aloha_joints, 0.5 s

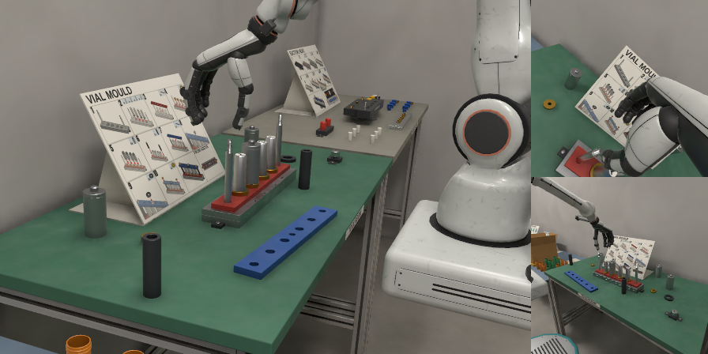R joints 13 2 117 22 32 -55, 613 -56 226, 3 -1 -100, 98 18 2, 68, tips 21 22 176, 30 111 178, 6 111 178, -17 111 172, -39 115 155. Torso joints 507. Base. Camera 31 1015 480, 38 -88 -30, -91 -41 5
[0.229, 0.038, 2.040, 0.381, 0.566, -0.958, 0.50, 0.021, 0.022, 0.176, 0.030, 0.111, 0.178, 0.006, 0.111, 0.178, -0.017, 0.111, 0.172, -0.039, 0.115, 0.155, 0.507, 0.000, 0.000, 0.000]

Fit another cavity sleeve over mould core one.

[0.008, 0.183, 1.869, 0.249, 0.563, -0.747, 0.50, 0.021, 0.022, 0.176, 0.030, 0.111, 0.178, 0.006, 0.111, 0.178, -0.017, 0.112, 0.173, -0.039, 0.115, 0.155, 0.507, 0.000, 0.000, 0.000]
